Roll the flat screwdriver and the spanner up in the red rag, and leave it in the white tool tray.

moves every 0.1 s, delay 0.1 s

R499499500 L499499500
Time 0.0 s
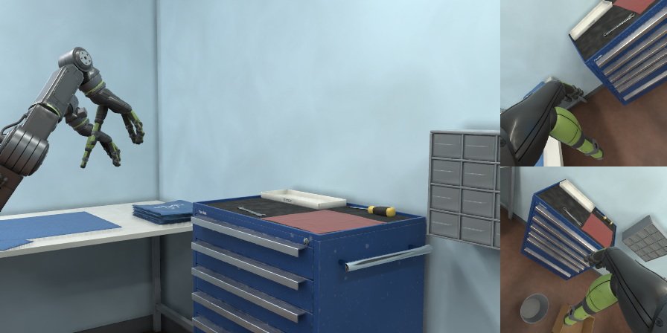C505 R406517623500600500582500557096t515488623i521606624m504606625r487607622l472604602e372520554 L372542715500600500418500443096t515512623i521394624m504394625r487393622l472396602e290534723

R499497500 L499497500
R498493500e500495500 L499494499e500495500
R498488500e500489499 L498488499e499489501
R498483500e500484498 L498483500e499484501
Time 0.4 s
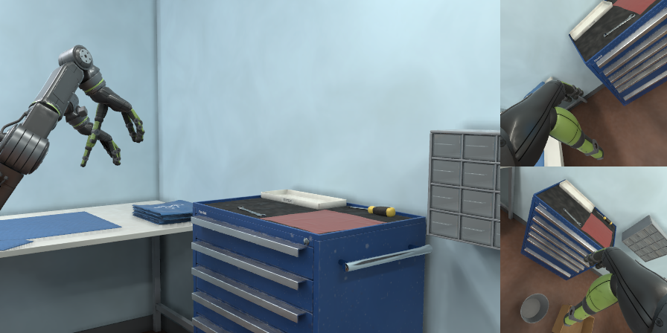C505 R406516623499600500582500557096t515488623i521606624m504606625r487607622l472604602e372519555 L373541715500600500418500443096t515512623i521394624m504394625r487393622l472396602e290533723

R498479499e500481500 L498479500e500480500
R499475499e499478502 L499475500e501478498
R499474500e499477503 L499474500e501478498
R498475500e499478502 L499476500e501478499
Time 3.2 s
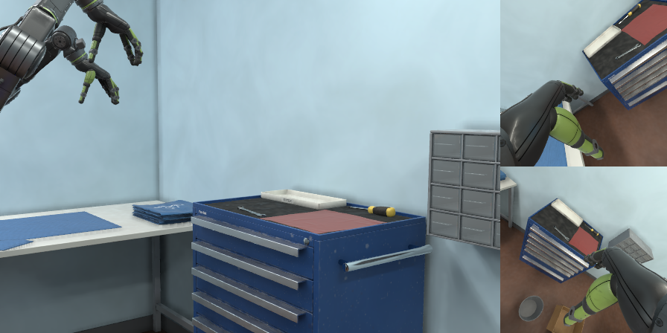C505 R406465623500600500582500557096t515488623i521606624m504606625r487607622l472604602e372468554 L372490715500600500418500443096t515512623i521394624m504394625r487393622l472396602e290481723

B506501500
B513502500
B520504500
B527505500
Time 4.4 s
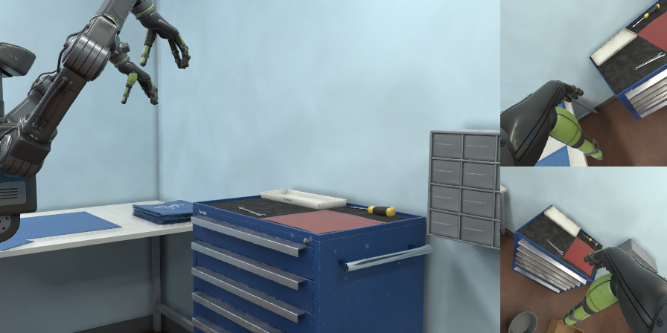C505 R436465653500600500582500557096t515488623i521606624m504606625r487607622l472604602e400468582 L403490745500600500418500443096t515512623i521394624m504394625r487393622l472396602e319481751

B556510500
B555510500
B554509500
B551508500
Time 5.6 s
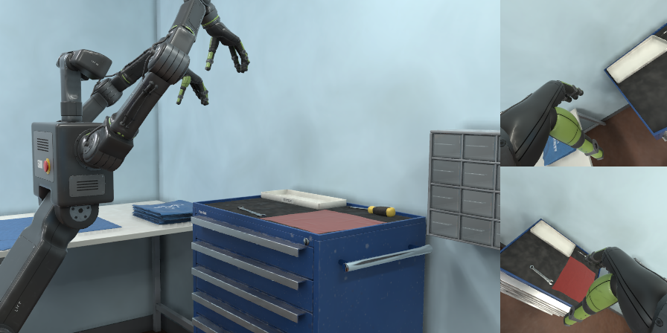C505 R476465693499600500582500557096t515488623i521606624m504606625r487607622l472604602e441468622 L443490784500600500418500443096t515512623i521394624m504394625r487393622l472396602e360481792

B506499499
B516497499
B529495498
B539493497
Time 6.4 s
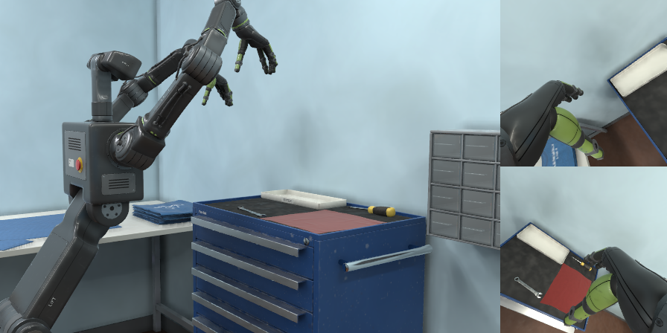C505 R500466703499600500583501556096t515488623i521606624m504606625r487607622l472604602e462468632 L468491795500600499417499444096t515512623i521394624m504394625r487393622l472396602e382481802

B537494498
B528495498
B516497499
hold
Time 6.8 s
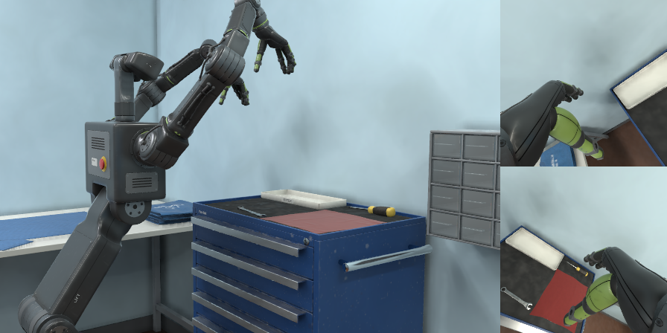C505 R513465707499600500583500556096t515488623i521606624m504606625r487607622l472604602e477468638 L482490800500600500417500445096t515512623i521394624m504394625r487393622l472396602e398481809

hold
hold
hold
hold
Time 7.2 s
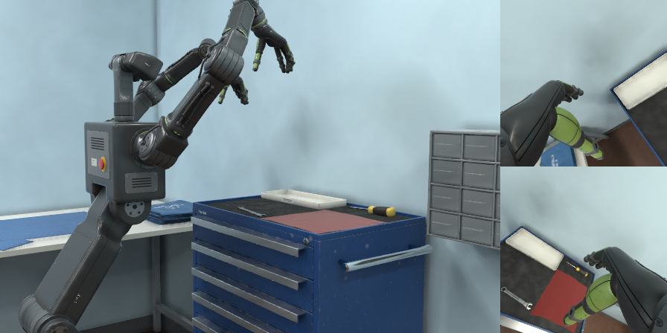C505 R511464706500600501583500556096t515488623i521606624m504606625r487607622l472604602e478468638 L480489799501600500417501444096t515512623i521394624m504394625r487393622l472396602e399481809

hold
hold
hold
hold
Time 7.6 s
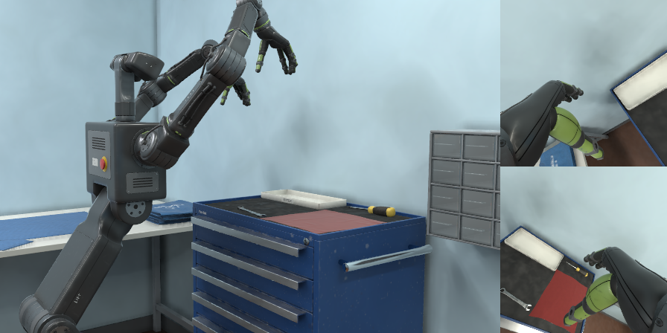C505 R514465708499600500583501556096t515488623i521606624m504606625r487607622l472604602e478468639 L483490800500600500417500444096t515512623i521394624m504394625r487393622l472396602e400481809

hold
hold
R500500501i499500500m500490500r500497501 L500500501
Ri497500500m500466493r500476499l501488505
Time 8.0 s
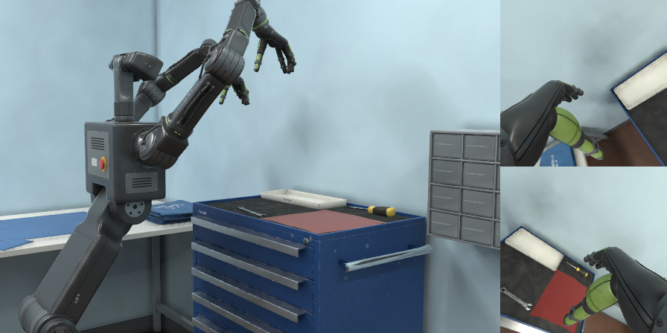C505 R513465707500600500583500556096t515488623i521606624m504606625r487607622l472604602e478468639 L482490800500600500417500444096t515512623i521394624m504394625r487393622l472396602e399481809

Ri495500500m501446471r501442481l505457504
Ri495500500m502453457r502441455l507438480
Rm501475463r503465451l505452456
Rl502481460
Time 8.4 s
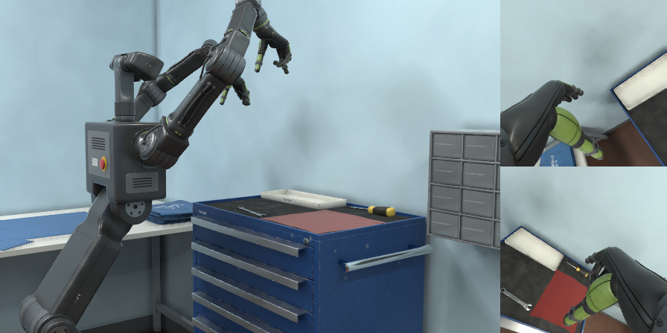C505 R513465707499600500583500556073t515488623i516605624m505547589r489542589l478546594e478468639 L482490800500600500417500444096t515512623i521394624m504394625r487393622l472396602e400481809

Rm501498493l501499477
Rm501500495l501500495
Rm500500496r500500496l500500496
R498503501t500509502i500485502
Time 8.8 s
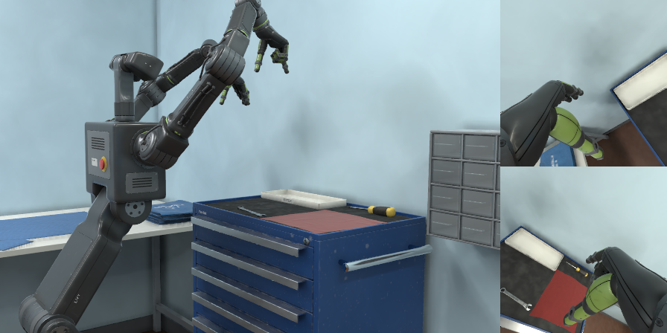C505 R513465707500600500583500556072t515488623i515605624m506544576r490540570l479538562e478468639 L482490800500600500417500444096t515512623i521394624m504394625r487393622l472396602e400481809

R495514502t500512501i500483498l500501498
R493527503500501500500t500513501i500486496
R491540504t500509497i501487483
R490548506500502500500t500510492i501489485
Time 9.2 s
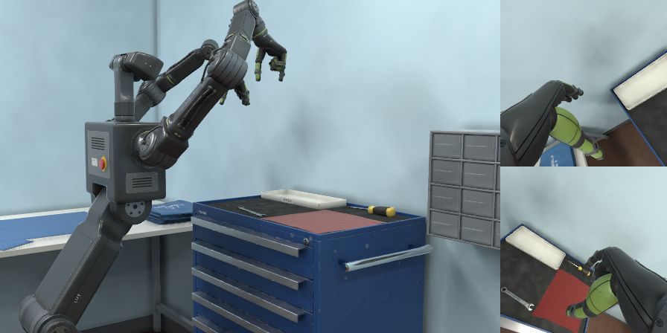C505 R511474709500600500584500555049t515501625i515586621m506543574r490540567l479539560e480470636 L482490800500600500417500444096t515512623i521394624m504394625r487393622l472396602e400481809

R489552507t500512484i501490490e508517484
R488554507500501501500t501510485i501492497e507516485
R488554507500502501500t501511490e508516489
R488555507t499502499i500498499e508516492
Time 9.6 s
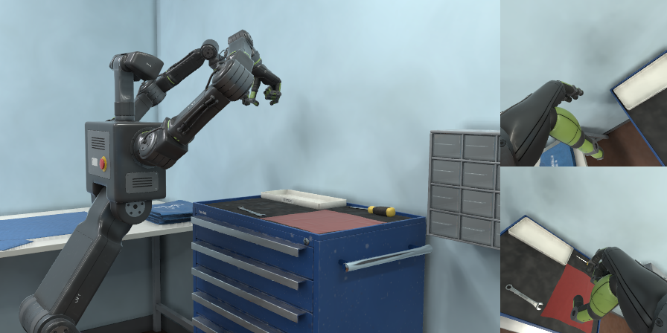C505 R507497711500600500585500553027t516516608i517572608m506543574r490540567l479539560e484478628 L482490800500600500417500444096t515512623i521394624m504394625r487393622l472396602e400481809

R488555507500502500500t500508498i501491498m500500498r500501498l500500498e508515495
R488554507t500504499i500499500m501500500r500500499l500500499e509513498
R488554506500501500500m500500501l500500501e509511501
R488554506500502500500t501501500m500500501r500500501l500500501
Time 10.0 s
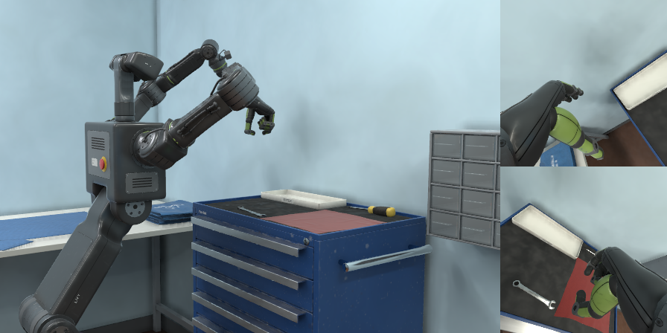C505 R503522715500600500586500550017t516523606i517568607m506543574r490540565l479539559e487485626 L482490800500600500417500444096t515512623i521394624m504394625r487393622l472396602e400481809

R489554507
R489554507500502500500
R489553506e512507517
R489551505500501500500
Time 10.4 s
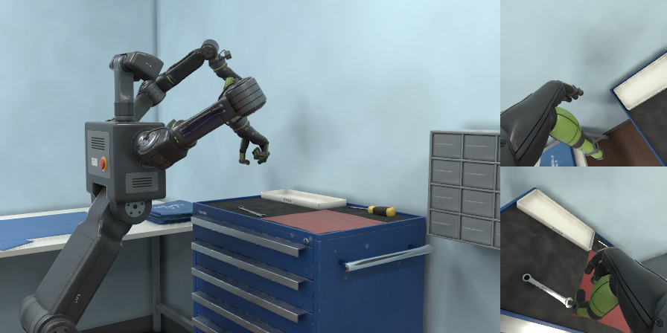C505 R499546718500600500588500548018t517524607i517570607m506543574r490540566l478539560e492489629 L482490800500600500417500444096t515512623i521394624m504394625r487393622l472396602e400481809

R491547504500501500500
R494542503500501500500
R496536501
R498530500
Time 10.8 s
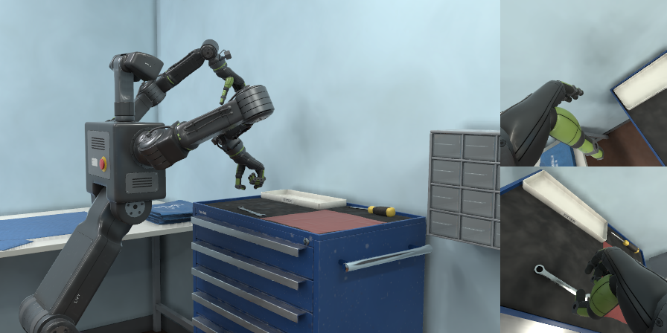C505 R496567720500600500588500547018t517524607i517570607m506543574r490540566l478539560e498494637 L482490800500600500417500444096t515512623i521394624m504394625r487393622l472396602e400481809

R499522499
R499514499e506514504
R498506500e504511503
Re502505501
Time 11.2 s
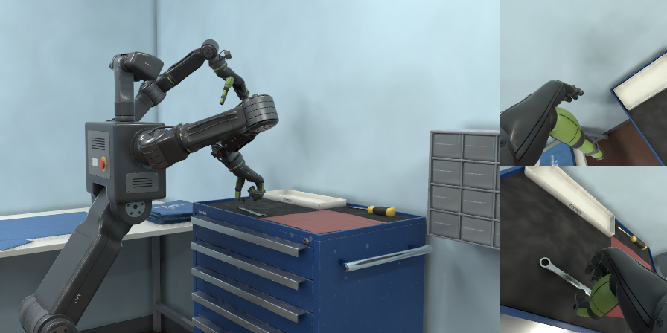C505 R496576720500600500588500547018t517524607i517570607m506543574r490540566l478539560e502500641 L482490800500600500417500444096t515512623i521394624m504394625r487393622l472396602e400481809

hold
hold
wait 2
R499498499
hold
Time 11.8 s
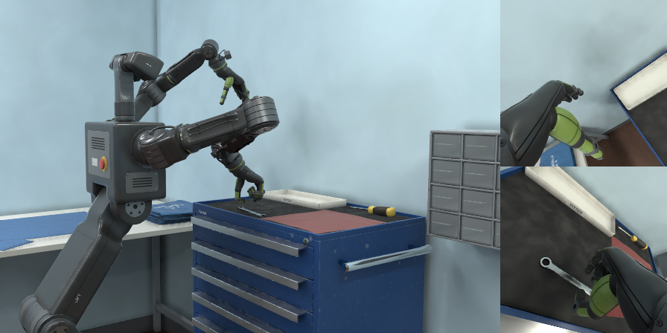C505 R496576720500600500588500547018t517524607i517570607m506543574r490540566l478539560e502501641 L482490800500600500417500444096t515512623i521394624m504394625r487393622l472396602e400481809

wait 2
R499500500
R500502500499500500500
R501503501
R502504501
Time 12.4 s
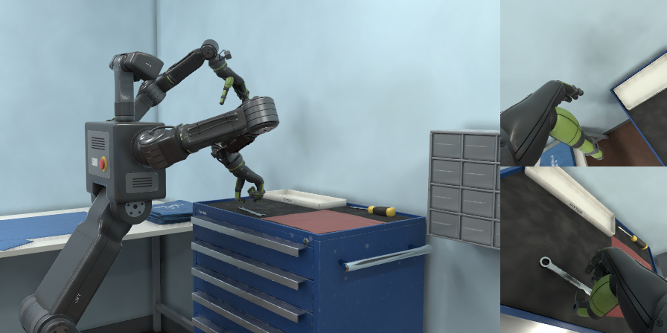C505 R496576720500600500588500547018t517524607i517570607m506543574r490540566l478539560e502501641 L482490800500600500417500444096t515512623i521394624m504394625r487393622l472396602e400481809

R502504501
R501504500
R500504500
R499504500
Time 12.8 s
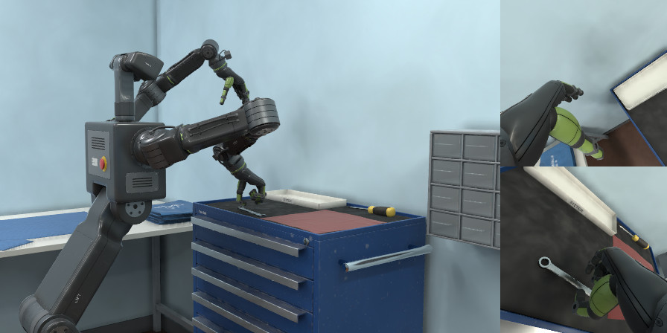C505 R497578720500600499588500547018t517524607i517570607m506543574r490540566l478539560e503503642 L482490800500600500417500444096t515512623i521394624m504394625r487393622l472396602e400481809

R499504500
R499505500
R499505500
R499505500
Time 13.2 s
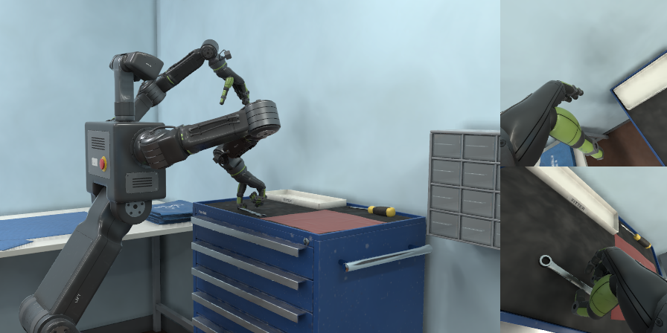C505 R498581720500600499588500547018t517524607i517570607m506543574r490540566l478539560e504504642 L482490800500600500417500444096t515512623i521394624m504394625r487393622l472396602e400481809

R499504500
R499504500
R498505500
R498505499
